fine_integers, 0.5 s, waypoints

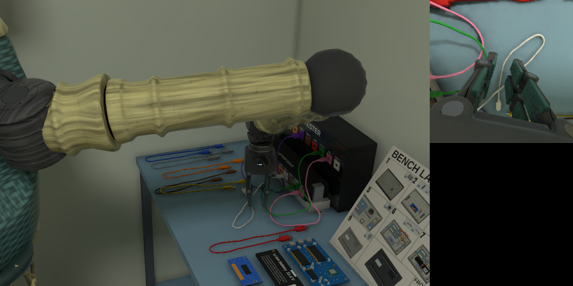R 667 -370 61, -1 1 -100, -51 86 1, 25. Base. Camera -471 -926 862, 76 47 -45, 53 -85 2
66652,-37013,6131,8366,-30176,-135,2459,0,0,0

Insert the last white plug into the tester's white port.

69192,-34324,2731,9356,-29978,-39,2460,-7,0,-5
